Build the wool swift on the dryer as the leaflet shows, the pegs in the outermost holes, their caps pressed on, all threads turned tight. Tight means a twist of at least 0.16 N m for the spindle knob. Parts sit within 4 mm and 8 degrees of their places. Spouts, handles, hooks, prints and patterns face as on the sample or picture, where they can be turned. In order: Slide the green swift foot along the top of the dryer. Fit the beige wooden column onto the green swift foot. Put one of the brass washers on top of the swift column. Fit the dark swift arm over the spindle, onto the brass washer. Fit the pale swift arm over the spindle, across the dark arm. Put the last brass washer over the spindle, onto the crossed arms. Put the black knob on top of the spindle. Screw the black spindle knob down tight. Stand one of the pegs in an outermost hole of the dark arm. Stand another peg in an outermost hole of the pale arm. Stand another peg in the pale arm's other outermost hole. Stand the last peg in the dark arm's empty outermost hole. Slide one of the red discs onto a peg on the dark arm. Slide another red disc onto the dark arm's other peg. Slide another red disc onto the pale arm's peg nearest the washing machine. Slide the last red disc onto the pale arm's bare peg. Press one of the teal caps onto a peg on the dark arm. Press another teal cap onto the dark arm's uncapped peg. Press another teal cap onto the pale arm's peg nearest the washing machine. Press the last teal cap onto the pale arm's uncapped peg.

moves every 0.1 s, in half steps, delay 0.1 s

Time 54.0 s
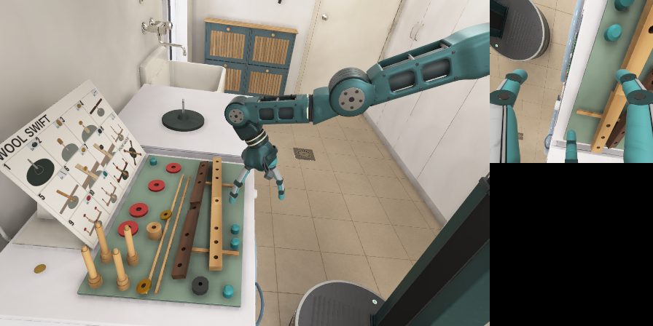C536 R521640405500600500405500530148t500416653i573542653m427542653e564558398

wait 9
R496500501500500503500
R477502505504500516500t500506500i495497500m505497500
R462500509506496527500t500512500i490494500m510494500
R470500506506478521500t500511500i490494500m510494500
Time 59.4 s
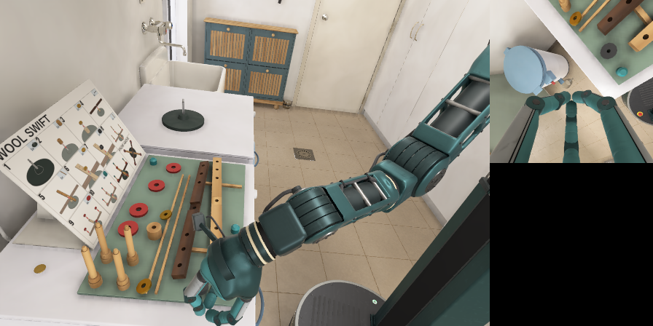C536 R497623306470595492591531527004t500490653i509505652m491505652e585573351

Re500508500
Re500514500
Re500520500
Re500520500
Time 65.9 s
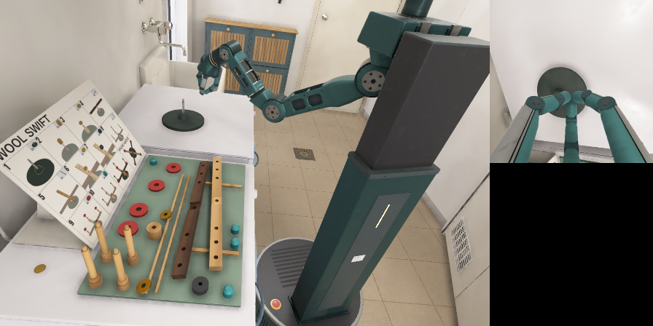C536 R470623540478595521569530435005t500490653i509505652m491505652e542613489

R499498496 B524498470
R499498493 B515499482
hold
R497498491
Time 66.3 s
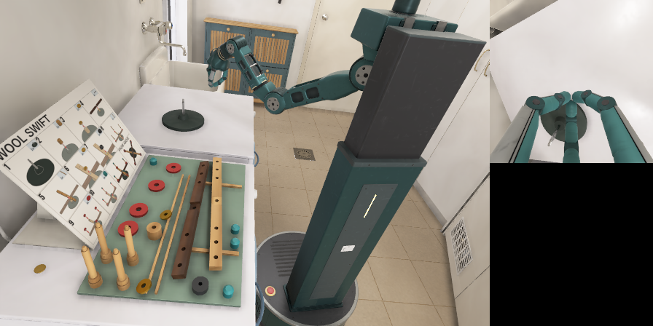C536 R476623560480595523564530429005t500490653i509505652m491505652e544613506

hold
hold
hold
hold
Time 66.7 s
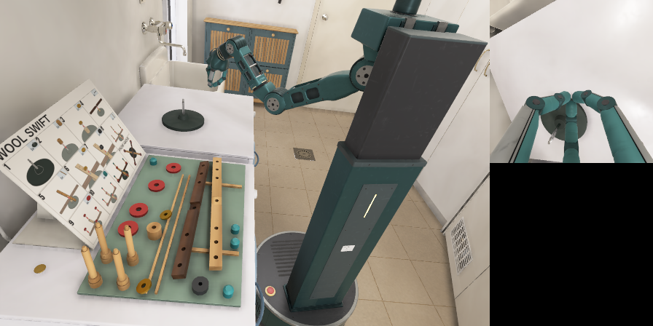C536 R476623558480595523564531430005t500490653i509505652m491505652e544613506

R501500501
hold
hold
hold
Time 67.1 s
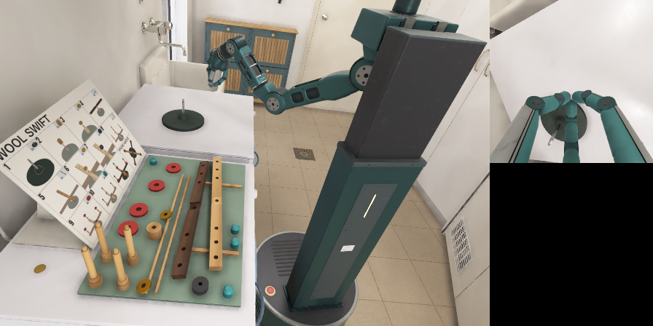C536 R476623559480595523564531429005t500490653i509505652m491505652e544613506

R496500498 B500500500
R476500489500496500500
R451502477500492500500
R430504464500488500500
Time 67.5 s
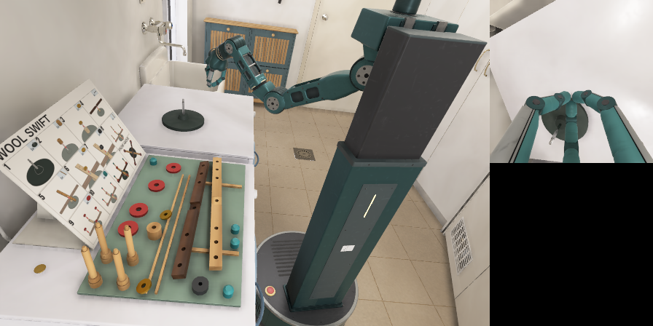C536 R473623558480595523565531430005t500490653i509505652m491505652e544612506

R418504454500486500500
R414504446500484500500
R416504439500482503500
R421504434500482503500
